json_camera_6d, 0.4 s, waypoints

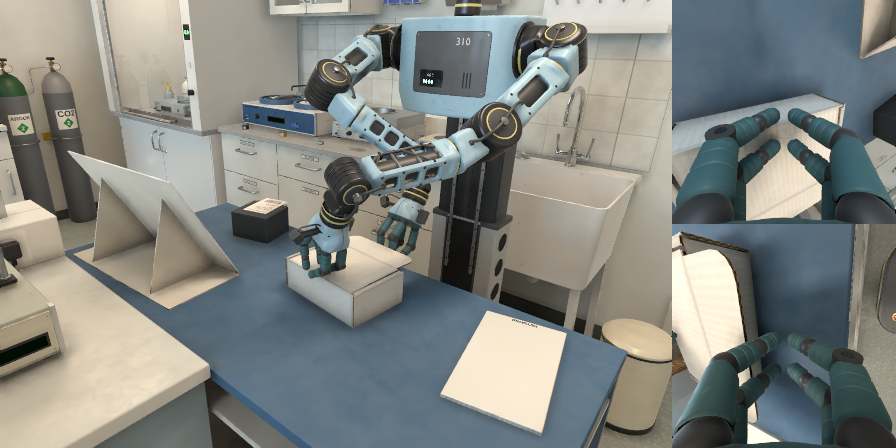R 127 70 1094, -41 91 -1, 63 29 72, 6, tips 18 -11 131, 19 12 131, -19 11 131, -19 -10 131. L -38 85 944, -26 71 65, -54 -67 51, 7, tips 18 11 131, 19 -12 131, -19 -11 131, -19 12 131. Base. Camera 1407, 1 -93 -38
{"right": {"position": [0.127, 0.070, 1.094], "rotation": [-0.661, -0.286, 0.694, 0.631, 0.288, 0.720], "gripper": 0.006, "thumb": [0.018, -0.011, 0.131], "index": [0.019, 0.012, 0.131], "middle": [-0.019, 0.011, 0.131], "ring": [-0.019, -0.010, 0.131]}, "left": {"position": [-0.038, 0.085, 0.944], "rotation": [-0.796, 0.221, -0.564, -0.545, -0.667, 0.508], "gripper": 0.007, "thumb": [0.018, 0.011, 0.131], "index": [0.019, -0.012, 0.131], "middle": [-0.019, -0.011, 0.131], "ring": [-0.019, 0.012, 0.131]}, "base": [0.000, 0.000, 0.000]}

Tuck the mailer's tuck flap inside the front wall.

{"right": {"position": [0.118, 0.066, 1.086], "rotation": [-0.660, -0.285, 0.695, 0.634, 0.285, 0.719], "gripper": 0.010, "thumb": [0.019, -0.015, 0.132], "index": [0.019, 0.012, 0.131], "middle": [-0.019, 0.012, 0.131], "ring": [-0.019, -0.015, 0.132]}, "left": {"position": [-0.037, 0.091, 0.947], "rotation": [-0.795, 0.223, -0.564, -0.547, -0.666, 0.508], "gripper": 0.006, "thumb": [0.018, 0.011, 0.131], "index": [0.019, -0.012, 0.131], "middle": [-0.019, -0.029, 0.136], "ring": [-0.019, 0.012, 0.131]}, "base": [0.000, 0.000, 0.000]}
